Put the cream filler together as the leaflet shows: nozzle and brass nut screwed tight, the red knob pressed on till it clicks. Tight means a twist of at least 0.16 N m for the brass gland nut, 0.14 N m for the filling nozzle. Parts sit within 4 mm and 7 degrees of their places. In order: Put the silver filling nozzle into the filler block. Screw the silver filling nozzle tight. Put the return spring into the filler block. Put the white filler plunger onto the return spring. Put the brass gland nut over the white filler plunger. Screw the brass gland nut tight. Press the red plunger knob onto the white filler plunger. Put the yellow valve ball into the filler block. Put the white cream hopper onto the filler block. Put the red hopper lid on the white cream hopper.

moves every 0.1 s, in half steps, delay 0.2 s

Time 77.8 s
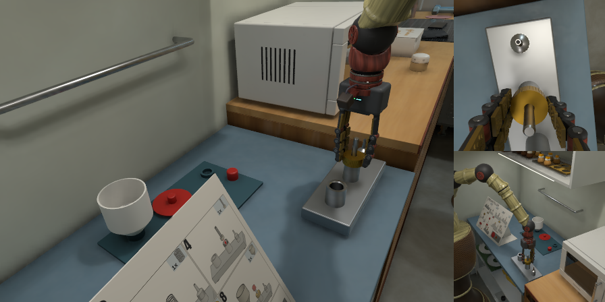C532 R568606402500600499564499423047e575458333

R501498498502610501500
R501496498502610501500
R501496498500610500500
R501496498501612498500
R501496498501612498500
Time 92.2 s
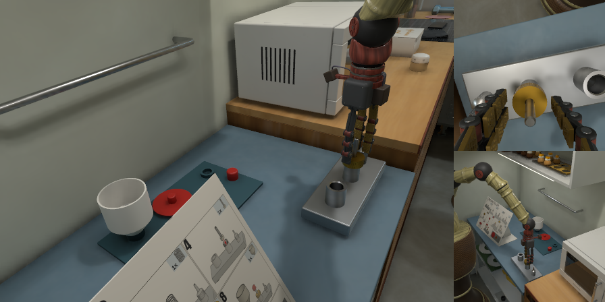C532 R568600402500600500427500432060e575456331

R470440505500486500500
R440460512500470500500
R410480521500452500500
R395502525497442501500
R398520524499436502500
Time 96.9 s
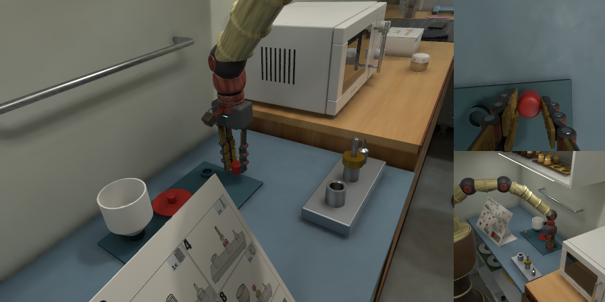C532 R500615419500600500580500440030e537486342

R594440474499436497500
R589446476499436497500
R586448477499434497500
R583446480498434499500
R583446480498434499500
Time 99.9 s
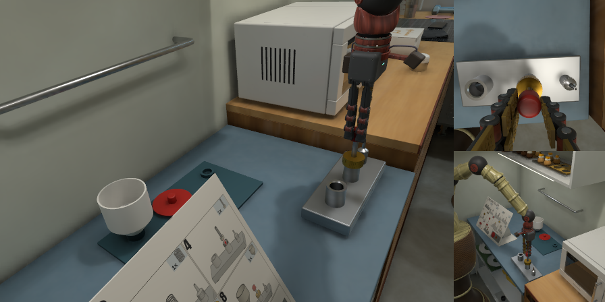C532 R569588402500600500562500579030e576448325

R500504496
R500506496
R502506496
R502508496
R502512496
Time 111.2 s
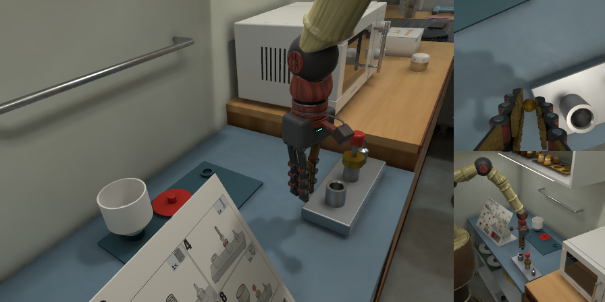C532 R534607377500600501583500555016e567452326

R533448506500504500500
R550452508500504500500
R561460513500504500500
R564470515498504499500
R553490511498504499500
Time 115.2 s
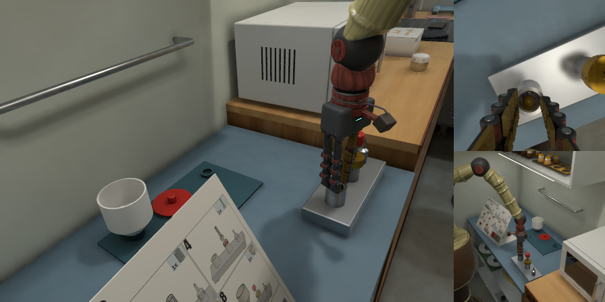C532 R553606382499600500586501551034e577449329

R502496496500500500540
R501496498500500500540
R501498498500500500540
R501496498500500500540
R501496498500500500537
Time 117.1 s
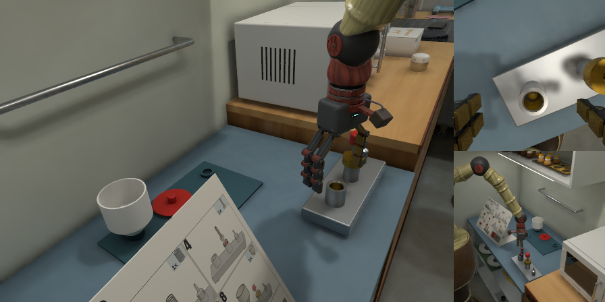C532 R550603382500600500586501551120e576448327

R379476489500496500500
R379476487502494501500
R377476486501494503500
R379478482499494502500
R379478482499494502500
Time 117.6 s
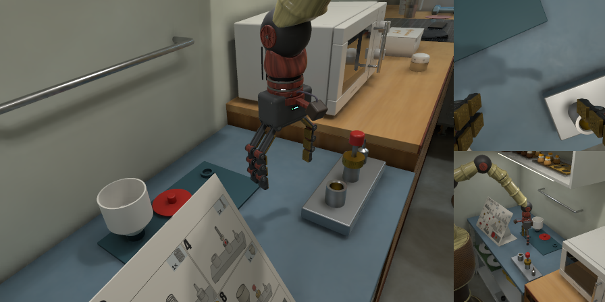C532 R520596380501600500584499555120e562449323

R379480482501492503500
R378482484501492503500
R378486484501494503500
R377488486501494503500
R377486486499494502500
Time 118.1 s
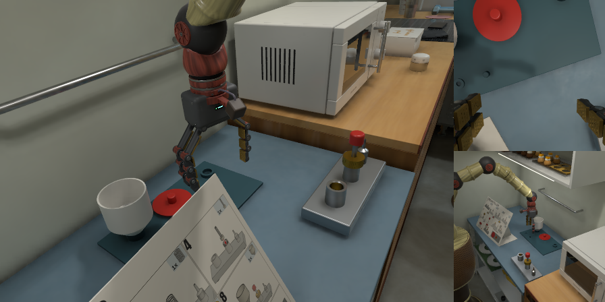C532 R486592377501600500580499560120e546456320

R379486487499494502500
R387490489502496501500
R395492489502496501500
R415496490
R440504494501498503500
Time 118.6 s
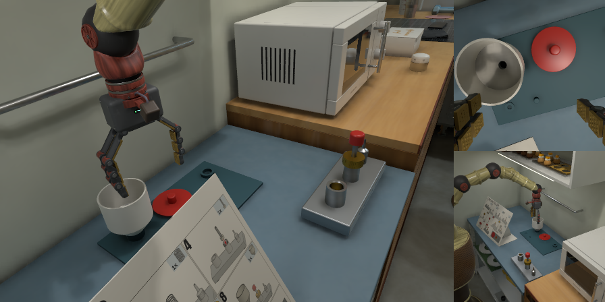C532 R452589374501600500577499564120e528471320

R468516497
R489522499
R501516498
R503502499
hold
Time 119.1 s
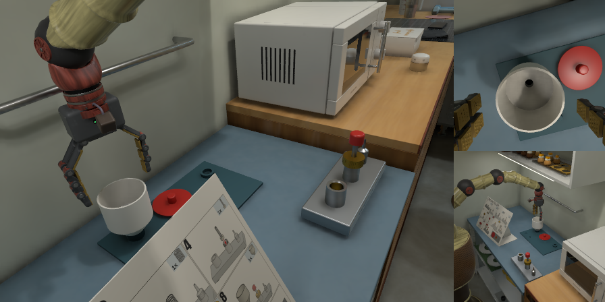C532 R437593373501600501576499565120e520483319

R503496499
hold
hold
hold
R504496500
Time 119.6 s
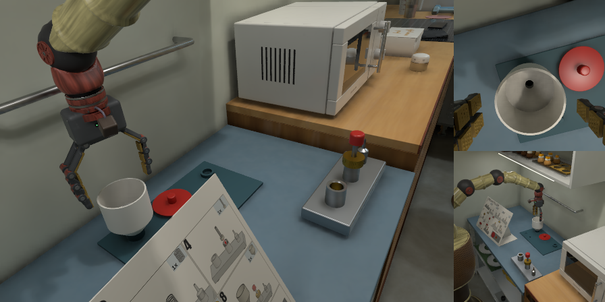C532 R438594373500600501576499565120e520484320

hold
hold
hold
R504520497
R505542496
R505546496
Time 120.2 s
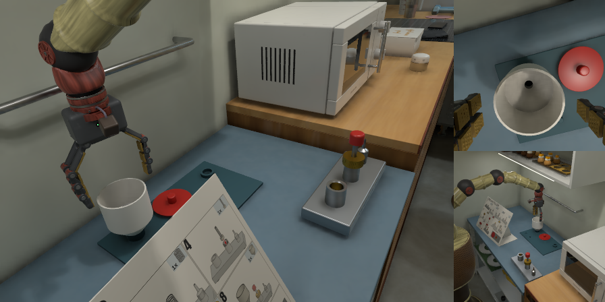C532 R438594373500600501576499565120e520483320

R501528498499500502500
R504512497
hold
hold
R501496498
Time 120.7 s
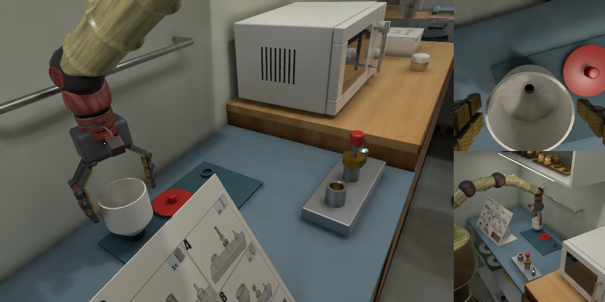C532 R438603373500600500576500565120e519488321

R501498498500500500475
hold
hold
hold
hold
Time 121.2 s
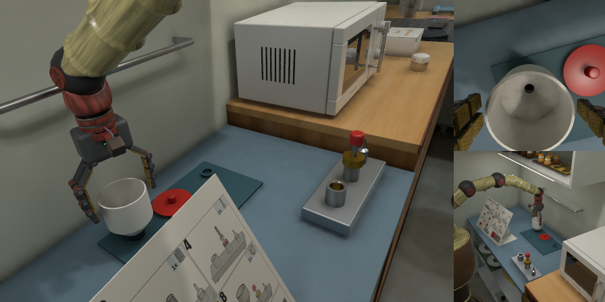C532 R438603373500600500576500565120e519489321

hold
hold
hold
R503492499
R503474499
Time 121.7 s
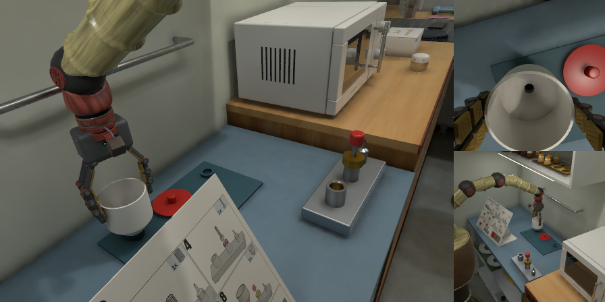C532 R438603373500600500576500565098e519488321

R505456498
R521450499
R546458502
R577462508500498500500
R605462511500496500500
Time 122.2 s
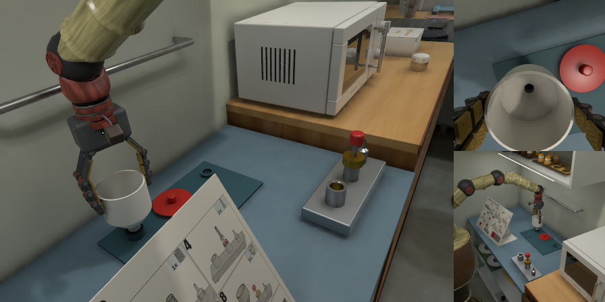C532 R440597373500600500576500565098e521483320

R620464512500494500500
R622468512499494497500
R622474512499494497500
R621476513499494497500
R624478512499494497500
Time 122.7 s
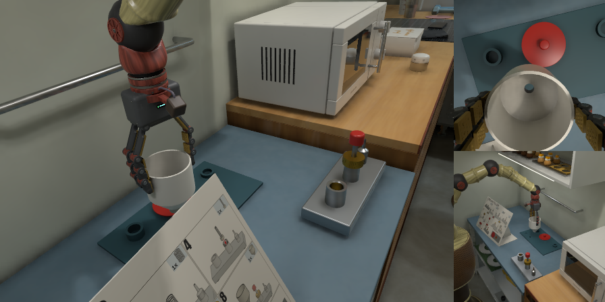C532 R467588375499600501573501568098e538462319

R624478512499494497500
R624480512501494498500
R622478512501494498500
R624480508499494497500
R624478508499494497500
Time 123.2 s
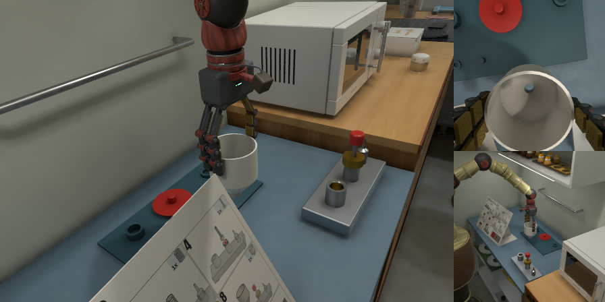C532 R500583379499600501569501572098e557447318

R625480506499494497500
R622482507501494498500
R614486505
R601488505499496497500
R579494505
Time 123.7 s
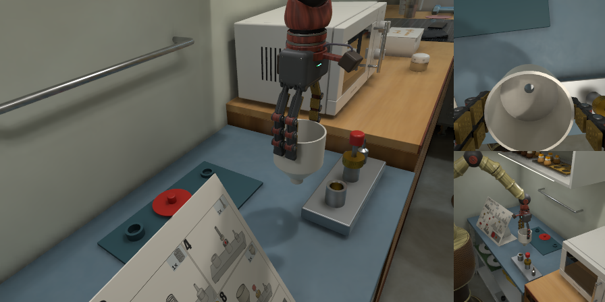C532 R534579381498600500565501576098e575437315

R555502503
R529516501
R509524500
R503518499
hold
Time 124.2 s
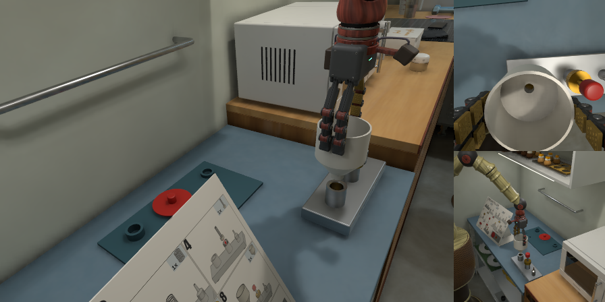C532 R553579382499600500564501577098e584435315

R502494496
hold
hold
hold
hold
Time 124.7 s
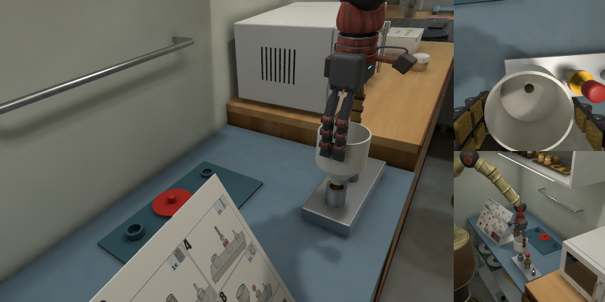C532 R553582382500600500564500577098e583436316

R499496497
hold
hold
hold
hold
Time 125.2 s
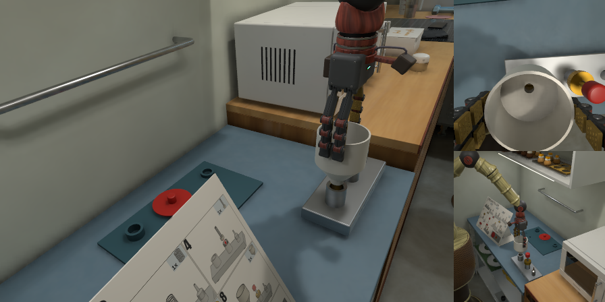C532 R552582382500600500564500577098e583436316

R502500496
R502504496
R502506496
R501506498
R501506498
R501506498
R501506498
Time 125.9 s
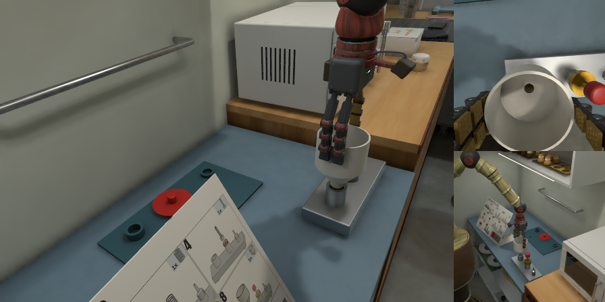C532 R553584382500600500564500577098e582437317

R502506496
R502508496
R502508496
R501506498
R501506498
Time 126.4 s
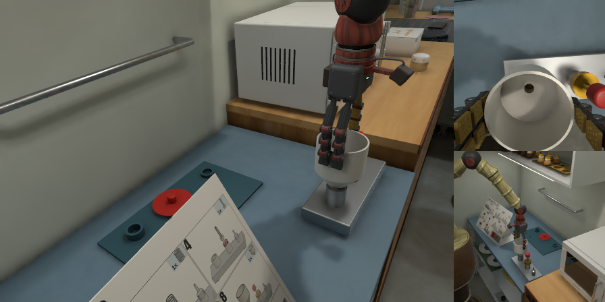C532 R553587382500600500564500577098e582439319

R501506498
R502504496
R502500496
R502496496
hold
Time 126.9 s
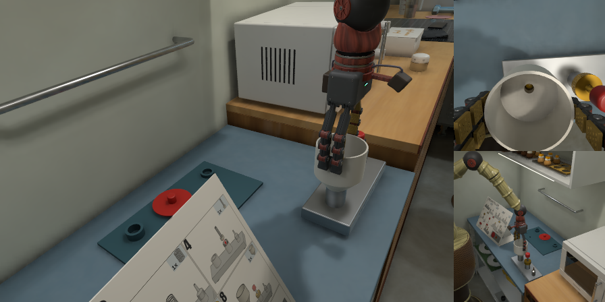C532 R552590382500600500564500577098e581440320

hold
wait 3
R501496498502500501516
hold
hold
hold
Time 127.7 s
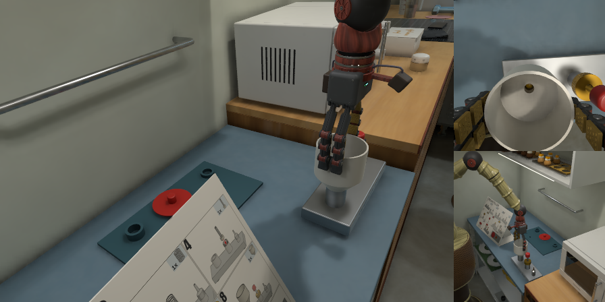C532 R553590382499600500564500577098e581440320

hold
hold
hold
hold
R502488496
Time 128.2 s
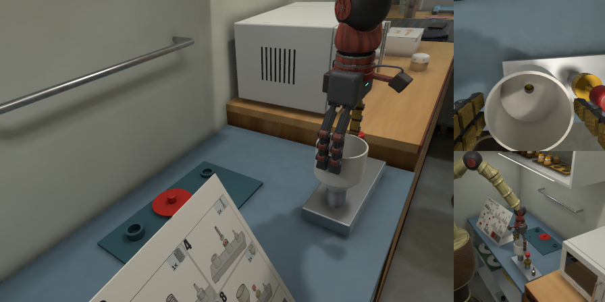C532 R552590382499600501564500577114e581440320

R502468496
R496452498
R485454503
R460466511
R424482521
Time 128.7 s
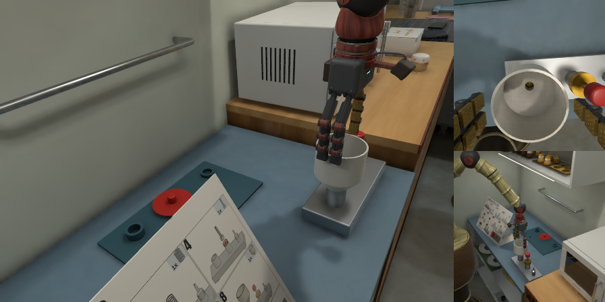C532 R552583382499600501564500577114e582437317

R398500524498498499500
R385518522
R383532516
R387542509502498501500
R390546504
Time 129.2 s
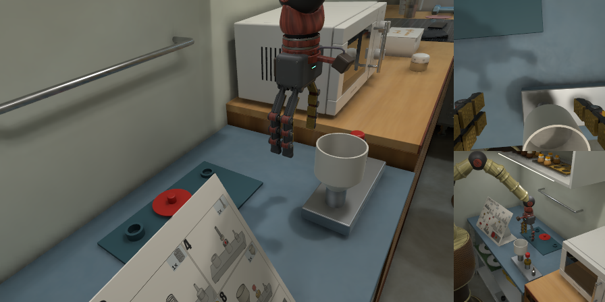C532 R528583388500600500563500578114e572442321

R391548502
R389546506
R385540508503498504500
R382534511
R381530513
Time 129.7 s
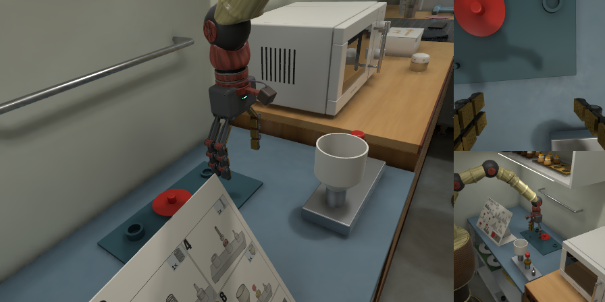C532 R497596391501600500562499578114e552458329

R385532513
R392532512501498503500
R404532511
R423530510
R447528506
